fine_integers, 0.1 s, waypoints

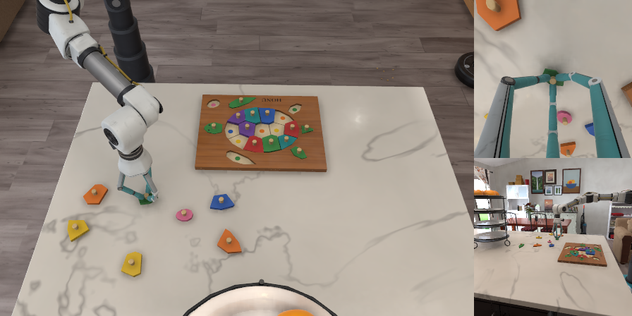R 5 -911 25, 0 0 -100, 100 8 0, 12, tips 0 -12 199, 11 6 198, -10 6 199. Base. Camera 114 -1564 1013, 14 58 -80, 97 -24 0
534,-91113,2466,21252,23133,-32,1180,0,-1241,19871,1114,604,19829,-1040,562,19860,0,0,0

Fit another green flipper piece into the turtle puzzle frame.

566,-91108,2580,21355,22997,96,268,0,747,19109,-1333,-738,18776,1407,-799,18801,0,-13,-2
